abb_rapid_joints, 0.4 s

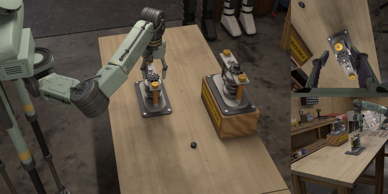R joints 62 107 -68 105 113 -105 -18, 665 -50 188, 1 0 -100, -91 41 0, 61. Torso joints 607. Base. Camera 459 -1108 1054, 11 73 -68, 98 -19 -4
MoveAbsJ [62.5,107.1,-68.2,104.5,112.8,-105.2,-17.5], vmax, fine, tool0;
g_MoveTo 61.5;
Set_torso [606.6];
Set_base [0.0,0.0,0.0];

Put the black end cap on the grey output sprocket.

MoveAbsJ [69.9,107.2,-72.5,98.5,110.0,-103.8,-30.0], vmax, fine, tool0;
g_MoveTo 40.4;
Set_base [0.1,-0.1,0.0];
